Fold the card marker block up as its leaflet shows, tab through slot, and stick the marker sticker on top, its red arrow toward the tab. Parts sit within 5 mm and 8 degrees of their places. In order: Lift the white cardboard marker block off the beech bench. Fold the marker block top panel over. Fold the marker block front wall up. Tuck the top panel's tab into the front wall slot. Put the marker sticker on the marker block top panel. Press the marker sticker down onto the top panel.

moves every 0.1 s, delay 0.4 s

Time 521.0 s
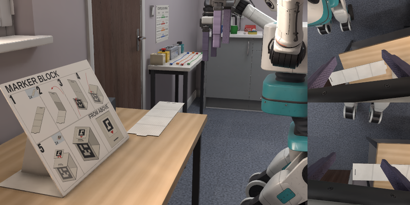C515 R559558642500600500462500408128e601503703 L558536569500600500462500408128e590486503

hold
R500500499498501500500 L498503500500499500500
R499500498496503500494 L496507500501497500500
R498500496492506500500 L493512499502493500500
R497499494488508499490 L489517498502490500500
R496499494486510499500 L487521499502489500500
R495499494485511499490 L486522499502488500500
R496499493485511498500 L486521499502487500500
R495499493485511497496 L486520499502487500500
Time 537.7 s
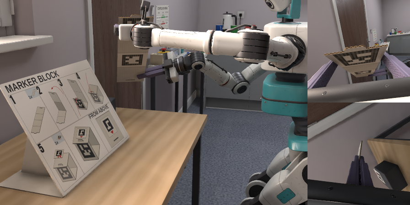C515 R481577645405527519510578438002e598592675 L482522582485497599599500515119e564529492

R501484507518500503500e496491513 L501513502497500500500
R501483504519500502500 L501514502497500499500
R502483501519500502500 L501514502497501499500
R503483498518500502500 L502514503497501500500
R503483497518500502500 L502515504497501500500
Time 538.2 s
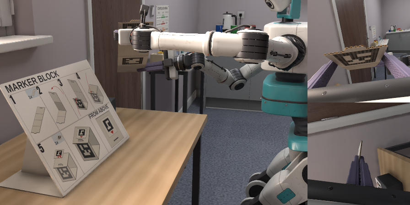C515 R481570652405515527506595468002e596588682 L483527582486501599599500514119e564529492

R503485495518500502500 L502515503
R504486494518500502500 L502515503498501500500
R505486493518500502500 L502515502498501499500
R505488491518500502500 L502515502497501499500
R505489489518500502500 L503516502497501500500
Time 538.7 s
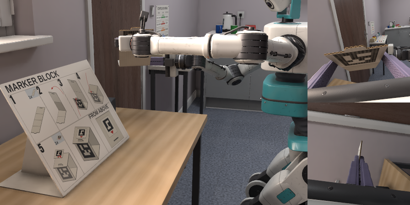C515 R482561654405500530502600504002e594584687 L483535582487506599599499513119e563530493

R506489488517501501500 L503517502498501500500
R507489487517501501500 L503517502497502499500
R506489485518501501500e495489502 L503516502494502499500
R506489484518501501500 L503516502492501500500
R506490485518501501500 L503517502492502500500
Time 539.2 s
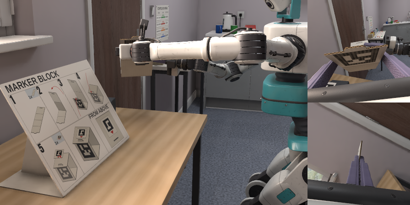C515 R485555650405487529498593536002e593581689 L484543583489510599599499511119e563530493

R507493484518501501500 L503519501490502499500
R508496483517501501500 L505522501487502499500
R511499483516502501500 L506526501484503500500
R512501483516503501500 L507529502482504500500
R512502481516503500500 L508530502481504500500
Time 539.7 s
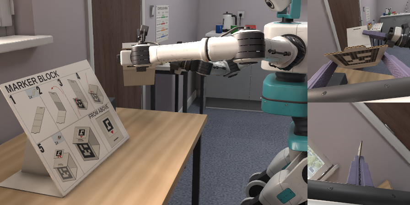C515 R489549642406475524497575566002e591576689 L486552584492520598600498508119e562529494

R513502480516503500500 L509530502482504500500
R513502478517503500500 L509530502483505500500
R511502476517503499500e494493491 L508528501484505500500
R509501477517503499500e493491492 L507522501486504501500
R508501478518502500500 L506517501489503501500
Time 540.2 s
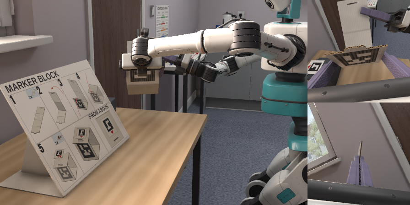C515 R496549631408466517499547588002e589574687 L490568585499551586600498503119e559522498

R506502480518502499500 L505514501492503501500
R504501481518501499500 L504513501494502501500
R504504482519501499500 L504512501495502501500
R504504482519501499500 L504511501495502501500
R504505482518501498500 L505511501495502501500
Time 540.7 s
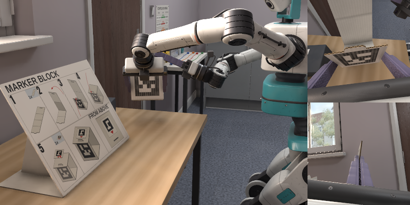C515 R501550619408462511504518598002e586571683 L493580585504570571600498496119e556517504

R503507483519502498500 L504510501496502501500
R503510485519502499500 L504510501497503501500
R504512487519502498500e496488498 L504511501
R504513488519502498500e497489500 L505511501500502501500
R504515489519502498500e498492500 L504510501501502501500
